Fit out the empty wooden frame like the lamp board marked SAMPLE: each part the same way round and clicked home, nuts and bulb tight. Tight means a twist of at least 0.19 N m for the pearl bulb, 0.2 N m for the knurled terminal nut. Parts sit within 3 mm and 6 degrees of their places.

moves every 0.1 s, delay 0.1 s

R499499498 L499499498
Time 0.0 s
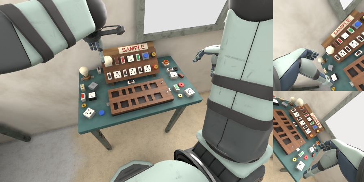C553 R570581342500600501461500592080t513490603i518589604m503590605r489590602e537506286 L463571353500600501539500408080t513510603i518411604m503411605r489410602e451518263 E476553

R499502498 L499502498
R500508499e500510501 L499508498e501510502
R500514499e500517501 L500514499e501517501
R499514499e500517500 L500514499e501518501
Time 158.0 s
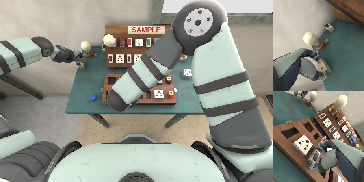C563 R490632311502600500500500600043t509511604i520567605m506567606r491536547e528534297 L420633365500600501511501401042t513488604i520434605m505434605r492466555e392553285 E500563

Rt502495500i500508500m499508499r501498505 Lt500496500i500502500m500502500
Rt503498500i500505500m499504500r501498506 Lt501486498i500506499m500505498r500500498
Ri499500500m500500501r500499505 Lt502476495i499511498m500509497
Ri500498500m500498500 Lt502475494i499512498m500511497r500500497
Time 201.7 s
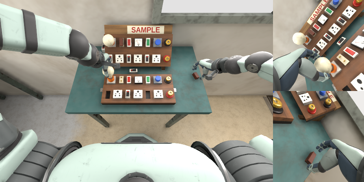C563 R584632343501600500471500596053t513506604i520572606m505572605r492534556e619553263 L467611335500600492481492402047t512494605i520434605m505434605r492464547e421514281 E500563

L502501498500555500500
L502501498500556499500
L501501497500557499500
L501501497500557500500
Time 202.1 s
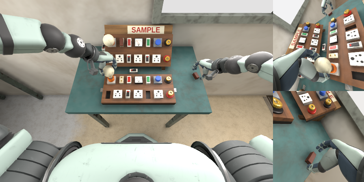C563 R584632343501600500471500596053t513506604i520572606m505572605r492534556e619553263 L468611335495600494422492438047t512495604i520434605m505435605r492464547e410521281 E500563

L501501497500557500500
L500501497500557500500
L500501496500557500500
L499501496500557500500
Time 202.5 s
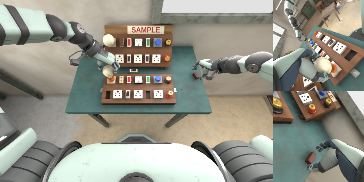C563 R584632343501600500471500596053t513506604i520572606m505572605r492534556e619553263 L468611334491600501402491516047t512495604i520435605m505435604r492464547e414524287 E500563

L499501496499557500500
L498501497499556500500
L498501497500557500500
L497501497500556500500
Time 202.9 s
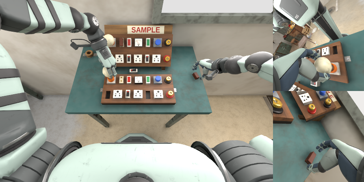C563 R584632343501600500471500596053t513506604i520572606m505572605r492534556e619553263 L468611333495600508455491589047t513495604i520435605m505435604r492464547e439523296 E500563

L497501498500557501500
L497501498500555501500
L498500498499538501500
hold
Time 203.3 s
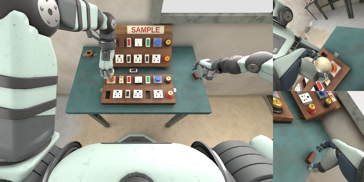C563 R584632343501600500471500596053t513506604i520572606m505572605r492534556e619553263 L467612333500600510521490597047t513495604i520434605m505435604r492464547e458523294 E500563

L499500499500504500500
hold
L499500499
Lt500485499i499506499m500505499
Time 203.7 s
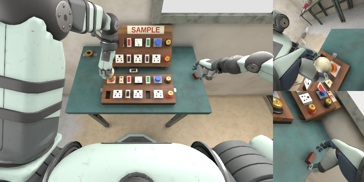C563 R584632343501600500471500596053t513506604i520572606m505572605r492534556e619553263 L467612333501600510529491595047t513495604i520434605m505435604r492464547e464523293 E500563

L499497500498500500500t500494500i500503500m500502500
L499494502495500500500t500501500i500500501m500499500
L499493503494500500500i500499500
L499492502495498500500t500501500
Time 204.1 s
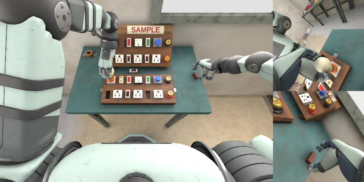C563 R584632343501600500471500596053t513506604i520572606m505572605r492534556e619553262 L467610334501600504528496596050t513495604i521432606m505432605r492464547e461525295 E500563

L499495501497481500500t500502500m500500499
L499499500499460500500t500503500i500499500m500498500
L498501500500448499500t500504500i500496500m500496500
L497501499500444499500i500496500
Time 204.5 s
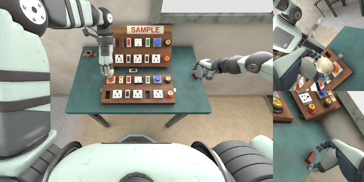C563 R584632343501600500471500596053t513506604i520572606m505572605r492534556e619553262 L467609334500600501490499599053t513497604i521431605m505431605r492464547e450526298 E500563

L498499498500443499500t500501500e442501491
L500498498500444500500t500499500i500499500
L501499498500444500500e451497479
L500500498500444500500t500498500i499497500m500498500r500501503
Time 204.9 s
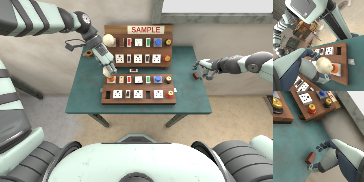C563 R584632343501600500471500596053t513506604i520572606m505572605r492534556e619553262 L467609334500600502419499559058t513499604i521428605m505428605r492464547e426525294 E500563

L498499498500445499500t500498500m500497500r500501504
L499499499500445499500r500501505
L500499499500444500500r500501505e476497476
L500500499500444500500m500499501r500501504
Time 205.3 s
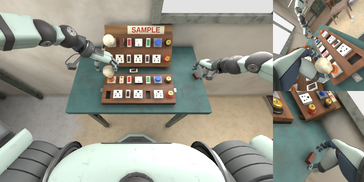C563 R584632343501600500471500596053t513506604i520572606m505572605r492534556e619553263 L467609334500600501405500470059t513497604i520425605m505426605r492466553e406523280 E500563

L500500500500444500500
L500499500500444500500
L500499500501447500500e534480504
L500499500501451500500
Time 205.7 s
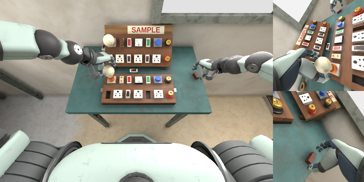C563 R584632343501600500471500596053t513506604i520572606m505572605r492534556e619553263 L467609334500600501447500415059t513497604i520425605m505425606r492466555e409518277 E500563

L500499500500452500500
L500499500500451500500
L500500499501451500500e568492509
L500500499501448500500
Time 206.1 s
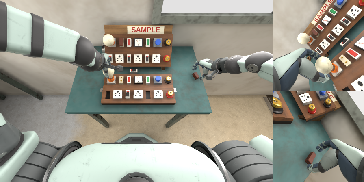C563 R584632343501600500471500596053t513506604i520572606m505572605r492534556e619553263 L467609334500600501515501401059t513497604i520425605m505425606r492466555e433509280 E500563

L499500500500444499500
L499499500500443499500
L499499500501444500500
L499500499501444500500
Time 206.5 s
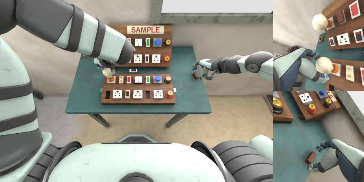C563 R584632343501600500471500596053t513506604i520572606m505572605r492534556e619553263 L467609334500600501588500452059t513497604i520425605m505425606r492466555e460514285 E500563

L499500498500449500500
L499500498500469500500
hold
hold
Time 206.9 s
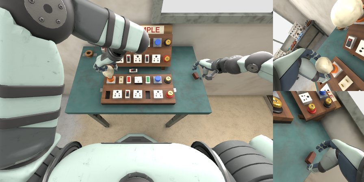C563 R584632343501600500471501596053t513506604i520572606m505572605r492534556e619553262 L467609334500600501600500498059t513497604i520425605m505425606r492466555e466521289 E500563

hold
L499500499t500497500i500502500m500502500
L499501500500500500500t500494500i500505500m500505500
hold
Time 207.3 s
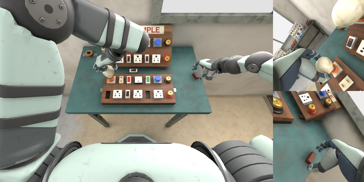C563 R584632343501600500471500596053t513506604i520572606m505572605r492534556e619553263 L467609334500600501600500498057t513496604i520426605m505426606r492466555e466521289 E500563

Lt499495500i500505500m500505500
Lt499495500i500505500m500505500
L499500498500504500500t499500500i500501500m500505500
L499501498500523499500t500497500i500501500m500501499
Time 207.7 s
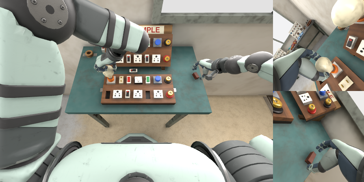C563 R584632343501600500471500596053t513506604i520572606m505572605r492534556e619553263 L467610334500600501600500498047t513491604i520431606m505431606r492466555e467521290 E500563

L500502498499544499500t500490500i500504500m500503499r500500499e480482489
L500502498499554499500t501483498i499507499m500506498r500500497
L499501498500556499500t500483498i499509499m500508499
L499501498500556499500i499510499m500509498
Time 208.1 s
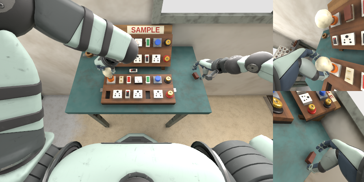C563 R584632343501600500471500596053t513506604i520572606m505572605r492534556e619553263 L467610334501600500572500431046t513489605i520430605m505431605r492466553e455512284 E500563

L499502499500556500500r500500498
L499502499500553500500r500500498
L499501499500550499500r500500498
L499501499500548499500e427517496
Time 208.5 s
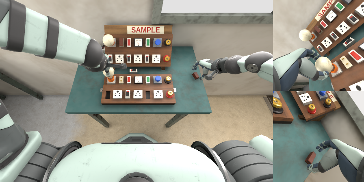C563 R584632343501600500471500596053t513506604i520572606m505572605r492534556e619553263 L467610334500600501511501401045t513489605i520431605m505431605r492466551e439509281 E500563

L499501499500548500500r500500498
L499501499500549500500
L499501499500552500500
L499502499500555500500r500499499
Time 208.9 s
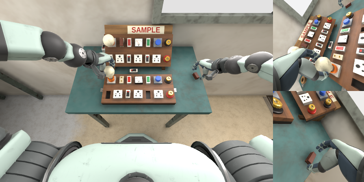C563 R584632343501600500471500596053t513506604i520572606m505572605r492534556e619553263 L467610334500600501443501418045t512489605i520431605m505431605r492466549e412517278 E500563

L499502499500557500500
L499501499500557500500
L499501499500556500500
L499502499500556500500m501509499r500499499
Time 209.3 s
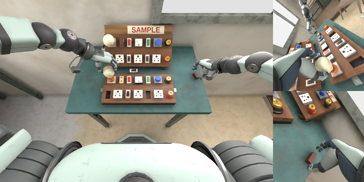C563 R584632343501600500471500596053t513506604i520572606m505572605r492534556e619553263 L467610334500600501400500496045t512489605i520431605m505432605r492465548e408525284 E500563

L499502499500557500500
L500501499500557500500
L500502499500556500500
L499502499500556500500
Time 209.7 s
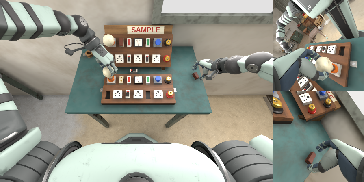C563 R584632343501600500471500596053t513506604i520572606m505572605r492534556e619553263 L467610334501600502423500563045t513489605i520431605m505432605r492464547e420526293 E500563

L499501498500556501500
L500502498500556501500
L500502499500557501500
L499501499500548501500t501483497r500499500
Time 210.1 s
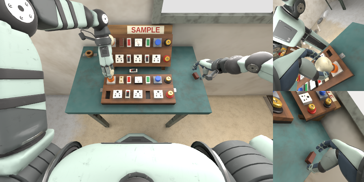C563 R584632343501600500471500596053t513506604i520572606m505572605r492534556e619553262 L467611334502600501505499600045t513490605i520431605m505432605r492464547e451527298 E500563

L499501499500527501500
L499501499
hold
hold
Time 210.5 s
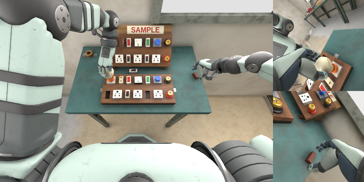C563 R584632343501600500471500596053t513506604i520572606m505572605r492534556e619553263 L467611334502600500529499596045t513490604i520431605m505432605r492464547e459527297 E500563

L499499499t500490499i499505500m500505499e499505504
L499498499t500498500i500501500m500501500
L498497500t500501500i500499500m500499500
L498497500501497501500
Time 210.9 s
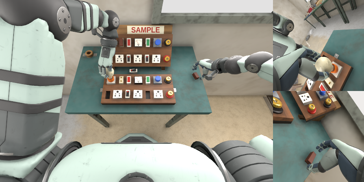C563 R584632343501600500471501596053t513506604i520572606m505572605r492534556e619553262 L467610334501600500529499596047t513491604i520431605m505431606r492464547e459528297 E500563

L499498499501479500500t501501500i500499500m500499500
L499500499500459500500i500499500m500499500
L497501499500449500500t500504500i500496500m500496500
L497501499500448500500t500505500i500495500m500495500r500501503
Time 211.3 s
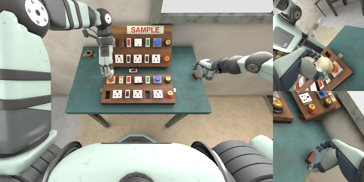C563 R584632343501600500471500596053t513506604i520572606m505572605r492534556e619553263 L466610334501600501489499599049t513492604i520429605m505430606r492464547e449528299 E500563

L500499498500447500500r500502505
L500498498500448500500t500502500i500499500r500502506
L500499498500448499500r500501505
L499499499500448499500
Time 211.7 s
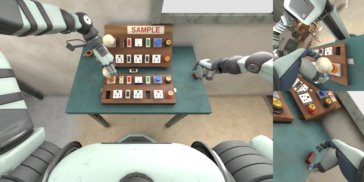C563 R584632343501600500471500596053t513506604i520572606m505572605r492534556e619553262 L466610334500600501422499563058t513496604i520425605m505425606r492466552e428526295 E500563

L499499499500448500500r500500502
L499499499500448500500
L500500499500448500500e475495476
L500500499500448500500
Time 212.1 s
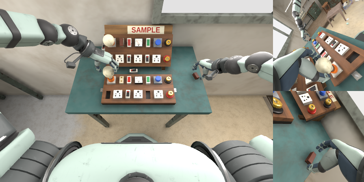C563 R584632343501600500471500596053t513506604i520572606m505572605r492534556e619553263 L467610334500600501402500481058t513496604i520425605m505425606r492466555e410521282 E500563

L499499499501448500500
L500499500501448500500
L501499500500447500500
L500500500500448500500e539482504
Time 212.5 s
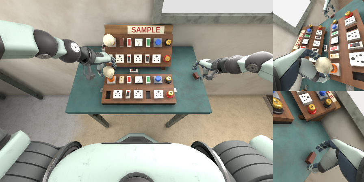C563 R584632343501600500471500596053t513506604i520572606m505572605r492534556e619553263 L467610334500600501436501423058t513496604i520425605m505425606r492466555e411517277 E500563

L501500500500449500500e538491513
L500500500500452500500e535501521
L499499500501468500500e524504517
L499499499501487500500
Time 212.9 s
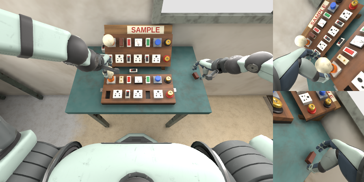C563 R584632343501600500471500596053t513506604i520572606m505572605r492534556e619553263 L467610334500600501500501400058t513496604i520425605m505425606r492466555e426512281 E500563

L498499499
hold
Lt500498500i500501500m500501500
L500500499t500494500i500504500m500505500
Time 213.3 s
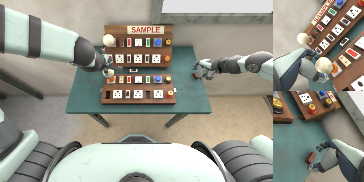C563 R584632343501600500471500596053t513506604i520572606m505572605r492534556e619553263 L467610334500600501506501400058t513496604i520425605m505425606r492466555e429512282 E500563

Li500505500
L499501499t499495500i500505500m500505500
Lt499495500i500505500m500505500
Lt499500500i500505500m500501500
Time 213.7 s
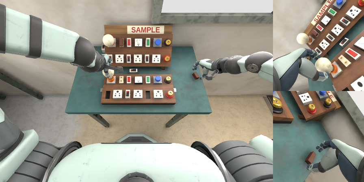C563 R584632343501600500471500596053t513506604i520572606m505572605r492534556e619553263 L467610334500600501506501400048t513491604i520430605m505430606r492466555e429513282 E500563

L499500498500502500500t500498500i500501500m500501499
L498501498500517500500t500491500i499503500m500504499r500500499
L498502498499535499500t501484498i499506499m500508498r500500497
L497502498499546499500t501483497i499508499m500509498e443522490
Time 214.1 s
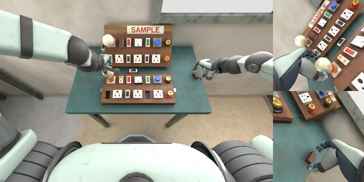C563 R584632343501600500471500596053t513506604i520572606m505572605r492534556e618553263 L467610334500600501489501401046t513489605i520431605m505430605r492466555e424514282 E500563

L497502499500550499500i499509499m500510498
L498502500501553500500i499510499r500500498
L499502500500554500500t498485498r500500498
L498502500500553500500t498484498m500509499r500500498
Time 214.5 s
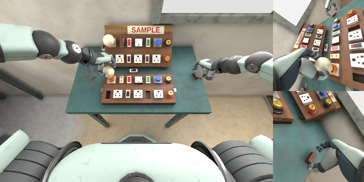C563 R584632343501600500471500596053t513506604i520572606m505572605r492534556e619553263 L467610334500600501419500442045t514489604i520432605m505431605r492466551e402525279 E500563

L498502500500553500500
L498502500500548500500i500508499r500500498
L499502500500539500500
L499501500500532500500
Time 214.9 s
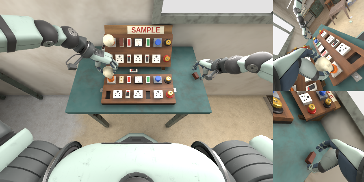C563 R584632343501600500471500596053t513506604i520572606m505572605r492534556e619553263 L466610334500600502400500500045t514489604i520432605m505431605r492466549e405527284 E500563

L499501500500530500500r500499498
L499502499499529500500
L499502499499529500500
L500501500500530500500
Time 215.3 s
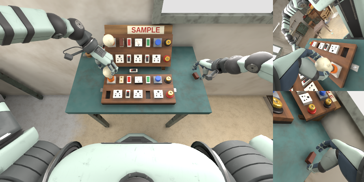C563 R584632343501600500471500596053t513506604i520572606m505572605r492534556e619553263 L466611334501600501410500543045t513489604i520432605m505431605r492465547e414527291 E500563

L500501500500530500500
L500502499500529500500
L500502499500529501500
L500501499500525501500t496483497r500499500
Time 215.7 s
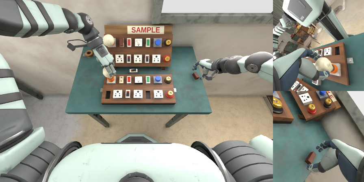C563 R584632343501600500471500596053t513506604i520572606m505572605r492534556e619553263 L467611334501600501440500580045t516489605i520432605m505432605r492465547e429527297 E500563

L500501499500518500500
L499500499500496500500
Lt492483497m501507499
hold
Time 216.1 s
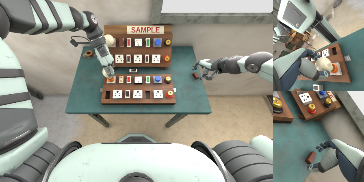C563 R584632343501600500471500596053t513506604i520572606m505572605r492534556e619553263 L466611334501600501444499583045t514489604i520432605m505431605r492464547e432527297 E500563

hold
hold
L501501500500508500500
L501501500500516500500
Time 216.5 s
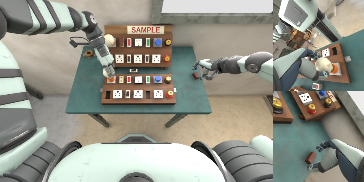C563 R584632343501600500471500596053t513506604i520572606m505572605r492534556e619553263 L467611334501600501447499585045t514489604i520432605m505431605r492464547e432527297 E500563

L501501500500519501500
L501501500500517501500
L500501499500511500500
hold
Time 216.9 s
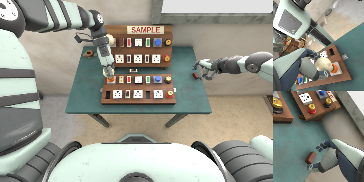C563 R584632343501600500471500596053t513506604i520572606m505572605r492534556e619553263 L467611334500600501466499594045t516489604i520432605m505432605r492464547e439527299 E500563

Lt491483497
hold
Lt493488498i500507500m501506499
Lt498496500i500502500m500502500
L500500499t500501500i500499500m500499500
hold
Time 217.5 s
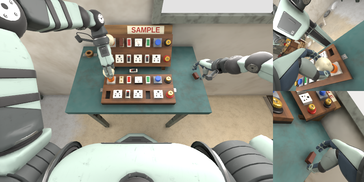C563 R584632343501600500471500596053t513506604i520572606m505572605r492534556e619553263 L467611334501600501467499594046t517490605i520431605m505431605r492464547e439527299 E500563

L499499499t499500500i500499500m500499500
L499498499t499501500i500499500m500499500
Lt499503500i500497500m500497500
Lt498506500i500495500m500495500r500501502
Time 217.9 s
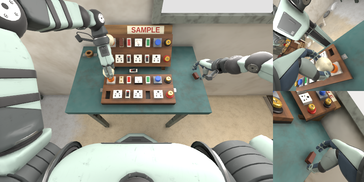C563 R584632343501600500471500596053t513506604i520572606m505572605r492534556e619553262 L467610334501600501467499595050t516492605i520429605m505429605r492464547e439527298 E500563

L499499499t498505500i500496500r500502505
Lt497503500i500498500m501498500r500502506
Lr500501505
Rt500502500i500499500m500498500 Lt498501500i500499500m501499500r500500504
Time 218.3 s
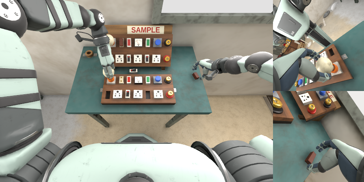C563 R584632343501600500471500596053t513506604i520572606m505572605r492534556e619553262 L467610334500600501467499595058t513496605i520425605m505425605r492466553e439527298 E500563

R499502499t500506500i500496500m500495500 L500498499t499502500i500498500m500498500
R498506499m500495500
R499508499t500505500i500496500m500495500 Lt500501500
R499509499t500504500i500495500m500495500 L499499499
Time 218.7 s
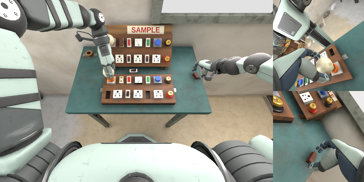C563 R584634343501600500471500596044t513511604i520569606m505568605r492534556e619553263 L467610334500600501467499595062t513498605i520424605m505424605r492466555e439527298 E500563

R499507499t500504500i500495500m500495500
R499505499t500504500i500495500m500495500 L499499499
Rt500504500i500494500m500495500
Rt500499500i500494500m500501500
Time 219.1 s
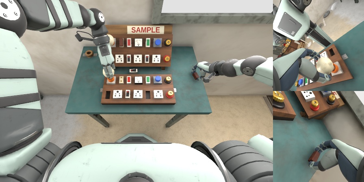C563 R584637343501600500471500596036t513514604i520563606m505563605r492534556e619554264 L467610334500600501467499595062t513498605i520423605m505424605r492466555e439527298 E500563

Rt500505499i500497499m500497499
Rt501519496i499492498m500492497r500500498
Rt502526493i498489497m500488496
Rr500500497
